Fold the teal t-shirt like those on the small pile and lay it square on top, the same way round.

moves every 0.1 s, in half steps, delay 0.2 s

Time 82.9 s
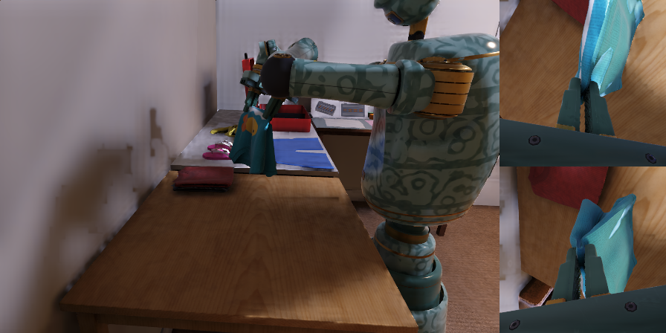C520 R499549521468591473581540542007e568529576 L514548493455589500581541542007e517510425

hold
hold
hold
hold
hold
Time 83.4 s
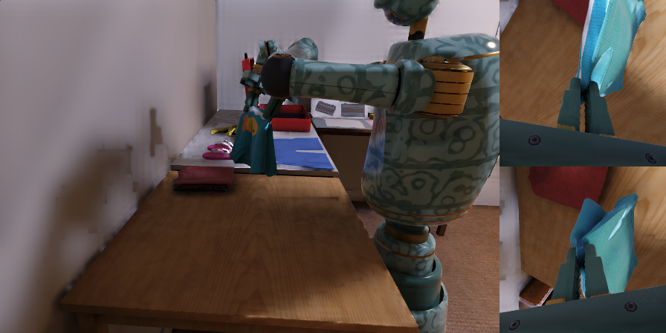C520 R499549522468591473581540542007e568529576 L514548493455589500581541542007e517510425

hold
hold
hold
hold
hold
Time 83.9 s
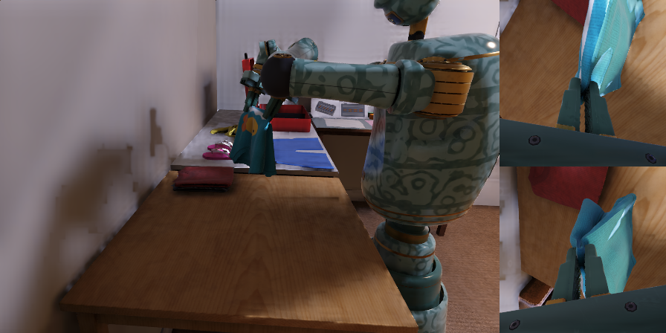C520 R499549522468591473581540542007e568529576 L514548493455589500581541542007e517510425

hold
hold
hold
hold
hold
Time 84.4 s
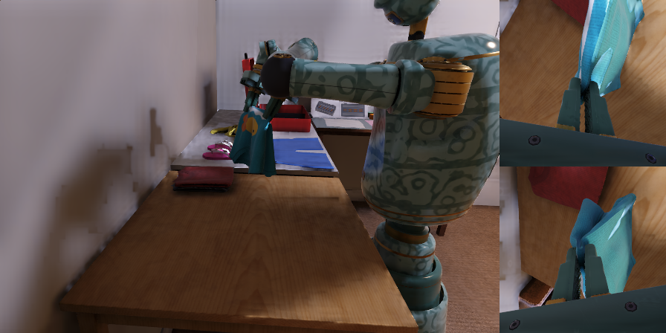C520 R499549522468591473581540542007e568529576 L514548493455589500581541542007e517510425

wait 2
R498498501499502502500 L494500502499502502500
R493496504499504504500 L486500504
R489498507499504504500 L482500503499504502500
R486498508497506505500 L478498504497506505500
R483498507497508505500 L476500504498508507500
R482498509498508507500 L475500507498508507500
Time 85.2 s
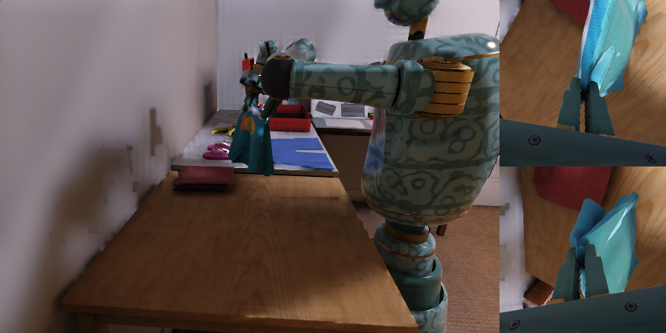C520 R497549522466590474581542540007e569530576 L511548494454589500581542540007e517511425

R480500510496508509500 L469500506498508507500e499504498
R476500511496510509500 L466500505496510509500
R474500511496510509500 L464500506496510509500
R472500512496510509500 L463500508496510509500
R470500512497512511500 L459500509497510511500
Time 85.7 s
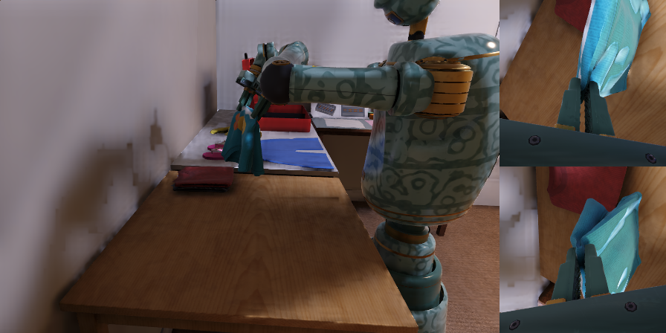C520 R492549525458587474581549533007e569532576 L504548495448586501581549533007e517514425

R468500513495512512500 L457500510497512513500
R466500511495512512500 L455500508497512513500
R464500512497510513500 L453502509497512513500e505536503
R462500512497510513500 L451502509497510513500e505534503
R462500512497512513500 L451502509497510513500
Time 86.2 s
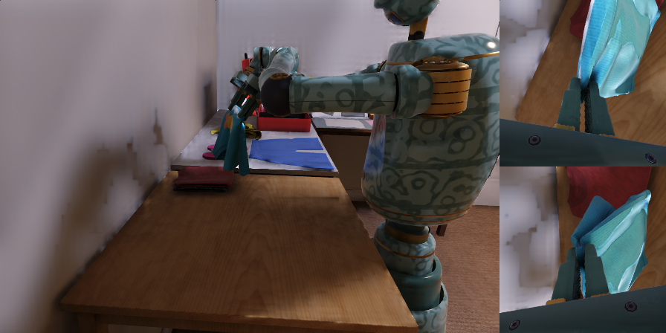C520 R483549528448582475579557523007e569535574 L492548498440580504579557523007e517521426

R462502512496512516500 L451502509498512515500
R461502510496510516500 L449502510498512515500e504522499
R459504511498510515500 L449502510498512515500e504518499
R458504512498512515500 L449504510498510515500
R457504510498512517500 L447504510498510517500
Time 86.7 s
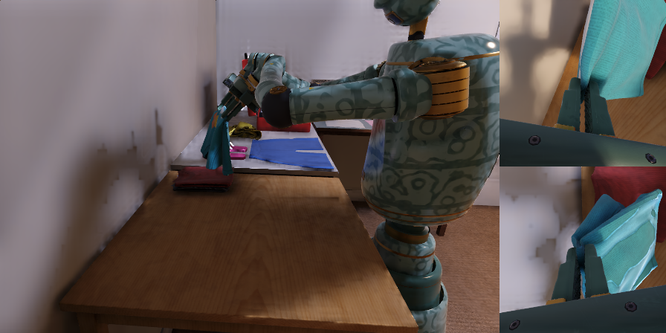C520 R473550532436574479573567514007e568539571 L478549500432573508573567514007e519528426

R457504510498510517500 L447506510500510516500
R457504510498508515500 L448504508500510515500
R458504507498508515500 L450504507500508515500
R458504505498506515500 L452504507500506515500
R458504505500506515500 L452504507500506515500
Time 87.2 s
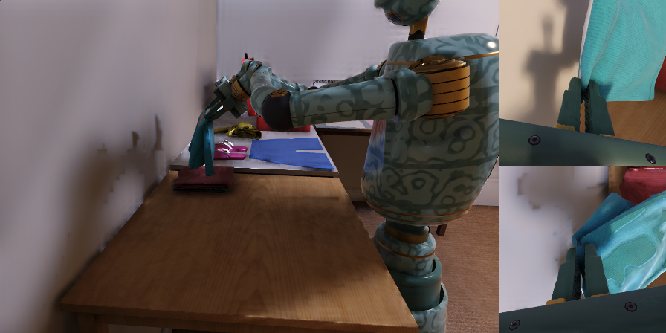C520 R461552535425565484564576506007e566542567 L464551503424563513564576506007e519529426

R458504505500506515500 L454504504500506515500
R459504503500504515500 L455504504502504514500
R461506502499502513500 L458506505502504514500
R462506504499502513500 L460506507499504513500
R466504503499502513500 L464506504501502510500
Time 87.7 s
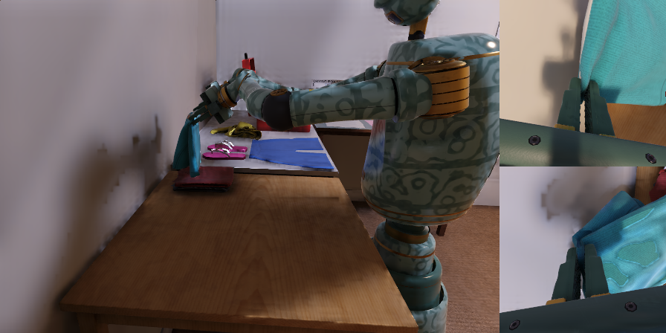C520 R449554536417555487555584503007e562543561 L451553504417553516555584502007e519529427

R468504503499502511500 L465504501501502510500
R469504500498502509500 L468506503500502508500
R471506502500502506500 L471506502500500506500
R473508501 L476508502501500504500
R477508500501500504500 L478508502501500504500
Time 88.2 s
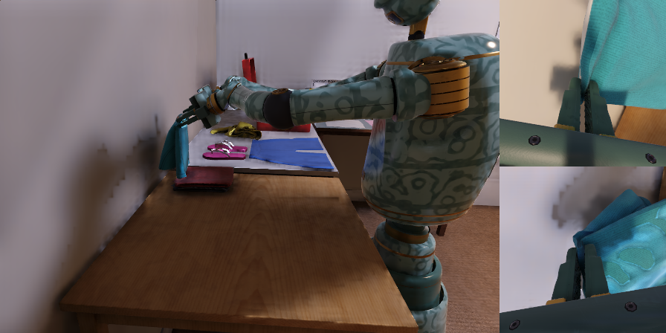C520 R440556537412547488547588501007e558542555 L440555505413546518546589501007e520529430

R479506499 L479506499
R484506500499500502500 L484506500
R486506502 L488506501
R490504501501502502500 L490506501501500502500
R494502502
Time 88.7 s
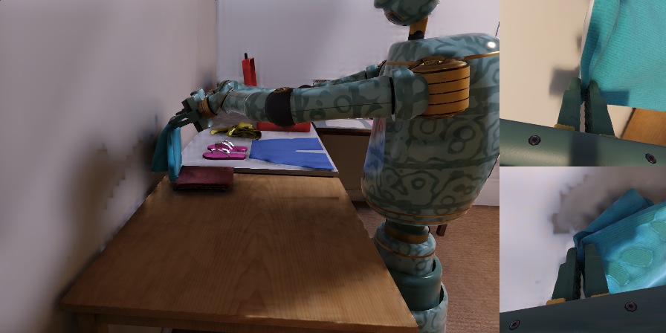C520 R433558537411544488544590501007e554538549 L434557505412543518544590501007e522529435

L499500498
hold
hold
hold
hold
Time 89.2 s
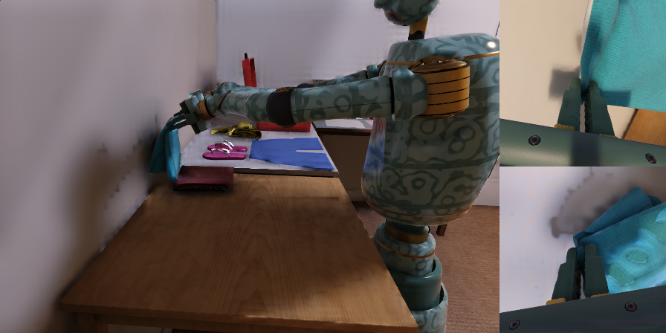C520 R432559538411544489544590501007e553536546 L432558505411543518544590502007e522529436

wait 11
R504504499 L504506501
R508512498 L508512500
R510516499 L511514501
R512512499 L512512499
R516508500500498500500 L516510500
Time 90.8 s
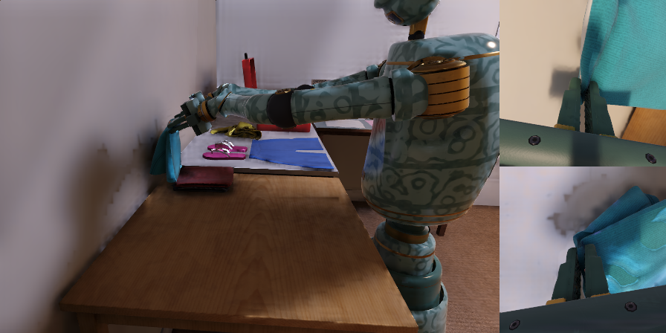C520 R432561538411544489544590501007e554538547 L433560505411543518544590502007e522530436

R523508500499498498500 L520508499499500498500
R527504501499500496500 L527504499499500496500e493500483
R531504500499500496500 L531504500500500494500
R533504499501500496500 L534504501500500494500
R534506501500500494500 L533506499500500494500
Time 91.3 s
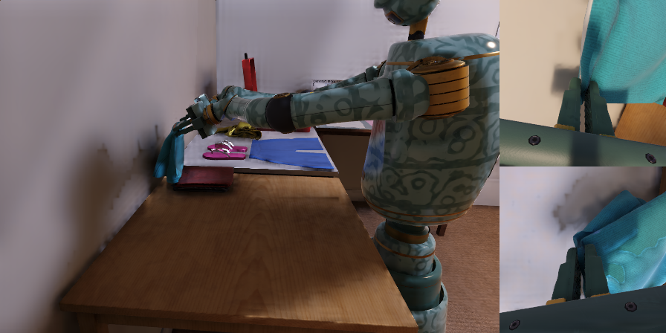C520 R438564538412546489546589501007e558543552 L438563505412544518545589501007e522532433

R534508501500500494500 L533508499500500494500
R533510499500500494500 L534508501500500494500
R535512499500500494500 L535512501500500494500
R535512499498500494500 L535512501500500494500
R534514501498500494500 L534514501500500494500
